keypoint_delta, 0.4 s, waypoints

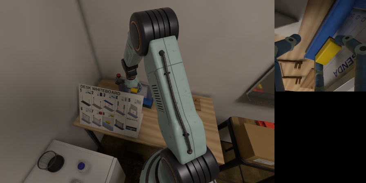R -32 640 564, 4 100 8, 33 -9 94, 71, tips 0 -50 146, 36 19 149, -35 18 148. Base. Camera 805, 0 75 66, 100 0 0

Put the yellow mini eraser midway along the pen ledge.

R498570508504498515495500488t500499500i489498499m511498498 B500500500
